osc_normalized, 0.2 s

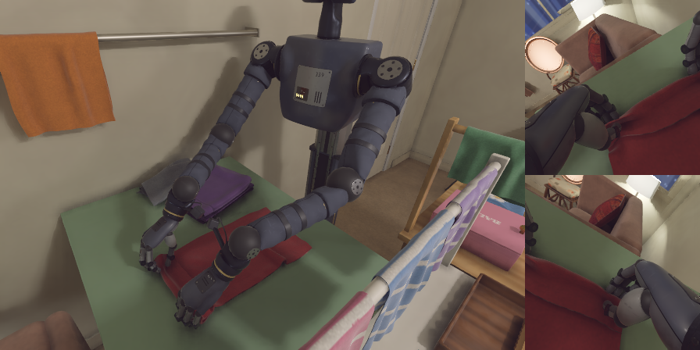R 691 -74 820, 9 16 -98, 98 -17 6, 15, tips 16 35 122, 21 64 124, 4 67 124, -13 65 122, -28 67 109. L 714 94 820, 4 -18 -98, -98 17 -7, 7, tips 17 -40 121, 21 -60 124, 4 -63 124, -12 -61 122, -28 -62 109. Base. Camera 918 458 1441, -66 -54 -53, -64 76 3

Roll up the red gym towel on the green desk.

[-0.012, 0.002, 0.009, -0.017, -0.109, 0.001, 0.85, 0.000, 0.000, 0.000, 0.000, -0.008, -0.002, 0.000, -0.009, 0.002, 0.000, -0.009, 0.000, -0.001, -0.015, 0.000, -0.012, -0.001, 0.009, -0.021, -0.121, 0.000, 1.00, 0.000, 0.000, 0.000, 0.000, 0.000, 0.000, 0.000, 0.009, 0.000, 0.000, 0.000, 0.000, 0.000, 0.000, 0.000, 0.000, 0.000, 0.000]
